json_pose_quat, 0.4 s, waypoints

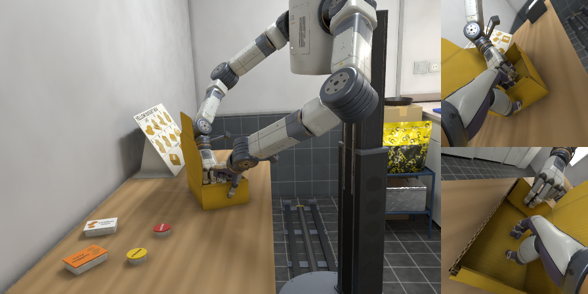R 457 -34 818, 3 1 -100, -8 100 0, 34, tips 15 22 125, 24 71 126, 6 71 125, -10 40 66, -21 39 59. L 428 108 850, 18 -23 -96, -9 96 -25, 19, tips 15 -29 124, 22 -63 126, 3 -62 127, -10 -42 60, -21 -40 55. Base. Camera 633 1199 1275, -17 -96 -24, -98 19 -7
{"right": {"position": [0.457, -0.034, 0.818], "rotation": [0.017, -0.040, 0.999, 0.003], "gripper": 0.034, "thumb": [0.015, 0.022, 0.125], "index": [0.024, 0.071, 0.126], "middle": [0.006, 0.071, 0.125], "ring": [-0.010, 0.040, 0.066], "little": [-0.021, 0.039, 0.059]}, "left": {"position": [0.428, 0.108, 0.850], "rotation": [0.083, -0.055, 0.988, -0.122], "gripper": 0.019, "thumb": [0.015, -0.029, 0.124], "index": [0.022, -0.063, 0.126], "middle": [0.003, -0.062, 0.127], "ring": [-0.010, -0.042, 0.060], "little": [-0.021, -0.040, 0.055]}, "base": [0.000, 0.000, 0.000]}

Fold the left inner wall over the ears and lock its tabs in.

{"right": {"position": [0.456, -0.037, 0.811], "rotation": [0.015, -0.041, 0.999, -0.001], "gripper": 0.033, "thumb": [0.015, 0.023, 0.125]}, "left": {"position": [0.428, 0.107, 0.844], "rotation": [0.078, -0.056, 0.988, -0.123], "gripper": 0.004, "thumb": [0.016, -0.041, 0.121], "index": [0.022, -0.059, 0.124], "middle": [0.004, -0.053, 0.124], "ring": [-0.010, -0.041, 0.063], "little": [-0.021, -0.039, 0.057]}}
